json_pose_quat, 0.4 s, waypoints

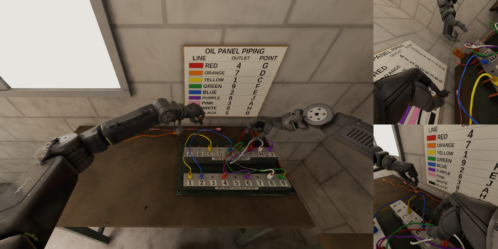R 509 -258 179, -21 58 -79, 95 31 -3, 17, tips 13 19 104, 13 60 105, 5 36 62, -8 34 56, -18 33 50. L 609 -58 171, 37 -29 -88, -35 84 -42, 5, tips 13 -27 105, 13 -51 106, 6 -37 56, -8 -35 49, -18 -34 45. Base. Head 0 42. Camera 138 -1 570, 74 0 -67, 0 -100 0
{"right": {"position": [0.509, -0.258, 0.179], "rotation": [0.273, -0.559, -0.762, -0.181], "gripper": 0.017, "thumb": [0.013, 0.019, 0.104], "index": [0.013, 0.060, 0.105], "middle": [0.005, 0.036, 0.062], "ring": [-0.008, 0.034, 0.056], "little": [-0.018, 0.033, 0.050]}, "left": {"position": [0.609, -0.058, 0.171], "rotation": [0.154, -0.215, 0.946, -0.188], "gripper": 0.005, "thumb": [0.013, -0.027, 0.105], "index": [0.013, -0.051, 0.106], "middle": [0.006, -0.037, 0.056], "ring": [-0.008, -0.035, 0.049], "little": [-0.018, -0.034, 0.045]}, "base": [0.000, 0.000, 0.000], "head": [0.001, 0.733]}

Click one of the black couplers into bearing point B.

{"right": {"index": [0.013, 0.059, 0.105], "little": [-0.018, 0.033, 0.049]}, "left": {"position": [0.556, -0.057, 0.188], "rotation": [0.297, -0.148, 0.937, -0.111], "gripper": 0.000, "thumb": [0.014, -0.037, 0.102], "index": [0.015, -0.040, 0.103], "middle": [0.006, -0.037, 0.054], "ring": [-0.009, -0.036, 0.047], "little": [-0.018, -0.035, 0.043]}}
